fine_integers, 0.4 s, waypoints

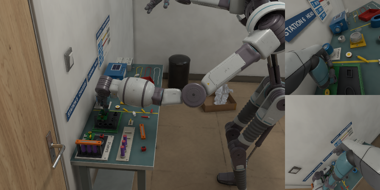R 603 25 1373, 46 73 -51, 70 -65 -30, 119, tips 21 -14 152, 30 130 154, 6 130 155. L 881 228 836, 1 1 -100, -51 86 1, 2, tips 25 -41 133, 27 -73 135, 9 -54 83. Base. Camera 503 1615 1807, 10 -85 -52, -99 -11 -1
60283,2537,137256,-21769,-7325,-10082,11900,2128,-1356,15192,2995,12957,15361,574,13024,15452,88118,22772,83630,-8344,30184,159,184,2458,-4148,13263,2681,-7306,13505,894,-5439,8285,0,0,0

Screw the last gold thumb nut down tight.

60346,2539,137246,-21763,-7330,-10068,11900,2124,-1353,15192,2996,12954,15362,572,13022,15453,88083,22740,83665,-11847,29059,106,315,2428,-3967,13255,2682,-7466,13519,894,-5411,8528,4,5,2
